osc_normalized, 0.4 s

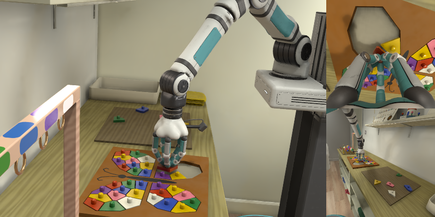R 499 405 811, 0 0 -100, 70 72 -1, 8, tips 0 -12 146, 11 -3 146, 7 10 146, -8 10 146, -12 -4 146. Base. Camera 493 1521 1313, 3 -96 -28, -100 -5 7

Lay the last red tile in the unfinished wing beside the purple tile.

[0.002, -0.001, -0.032, -0.003, 0.002, 0.016, 1.00, 0.000, 0.000, 0.000, 0.000, 0.000, 0.000, 0.000, 0.000, 0.000, 0.000, 0.000, 0.000, 0.000, 0.000, 0.000, 0.000, 0.000, 0.000]
